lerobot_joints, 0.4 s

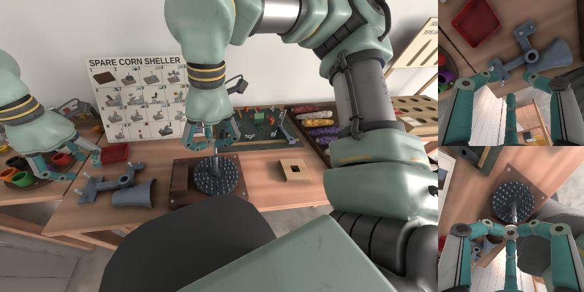R joints 118 31 -83 124 -96 115 68, 331 -101 175, 0 1 -100, -98 19 0, 24, tips 0 -21 132, 17 9 132, -17 9 132. L joints 117 45 -99 113 -106 112 -72, 432 212 122, 0 0 -100, -21 -98 0, 46, tips 0 32 147, 27 -16 147, -27 -15 147. Torso joints 193. Base. Head -22 47. Camera 99 -29 429, 63 -26 -73, -37 -93 0
{"right_j1.pos": 118.3, "right_j2.pos": 31.2, "right_j3.pos": -82.7, "right_j4.pos": 123.9, "right_j5.pos": -95.8, "right_j6.pos": 114.6, "right_j7.pos": 68.5, "right_grip.pos": 17, "right_thumb_x.pos": 0.0, "right_thumb_y.pos": -20.6, "right_thumb_z.pos": 131.6, "right_index_x.pos": 16.8, "right_index_y.pos": 9.5, "right_index_z.pos": 131.5, "right_middle_x.pos": -17.0, "right_middle_y.pos": 9.2, "right_middle_z.pos": 131.5, "left_j1.pos": 117.0, "left_j2.pos": 45.3, "left_j3.pos": -99.3, "left_j4.pos": 113.0, "left_j5.pos": -105.8, "left_j6.pos": 112.0, "left_j7.pos": -72.5, "left_grip.pos": 33, "left_thumb_x.pos": 0.0, "left_thumb_y.pos": 31.5, "left_thumb_z.pos": 146.8, "left_index_x.pos": 26.9, "left_index_y.pos": -15.5, "left_index_z.pos": 146.5, "left_middle_x.pos": -26.7, "left_middle_y.pos": -15.5, "left_middle_z.pos": 146.6, "t1.pos": 193.4, "forward.pos": 0.0, "left.pos": 0.0, "turn_left.pos": 0.0, "pan.pos": -22.0, "tilt.pos": 47.1}

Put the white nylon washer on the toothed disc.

{"right_j1.pos": 117.6, "right_j2.pos": 32.3, "right_j3.pos": -83.2, "right_j4.pos": 125.9, "right_j5.pos": -96.4, "right_j6.pos": 114.3, "right_j7.pos": 69.6, "right_grip.pos": 6, "right_thumb_x.pos": 0.0, "right_thumb_y.pos": -18.9, "right_thumb_z.pos": 130.7, "right_index_x.pos": 13.5, "right_index_y.pos": 7.3, "right_index_z.pos": 129.5, "right_middle_x.pos": -13.1, "right_middle_y.pos": 8.1, "right_middle_z.pos": 129.5, "left_j1.pos": 117.0, "left_j2.pos": 45.3, "left_j3.pos": -99.3, "left_j4.pos": 113.0, "left_j5.pos": -105.8, "left_j6.pos": 112.0, "left_j7.pos": -72.4, "left_grip.pos": 33, "left_thumb_x.pos": 0.0, "left_thumb_y.pos": 31.1, "left_thumb_z.pos": 147.1, "left_index_x.pos": 27.7, "left_index_y.pos": -16.0, "left_index_z.pos": 146.7, "left_middle_x.pos": -27.0, "left_middle_y.pos": -15.7, "left_middle_z.pos": 146.7, "t1.pos": 193.4, "forward.pos": 0.1, "left.pos": -0.1, "turn_left.pos": 0.0, "pan.pos": -22.0, "tilt.pos": 47.1}
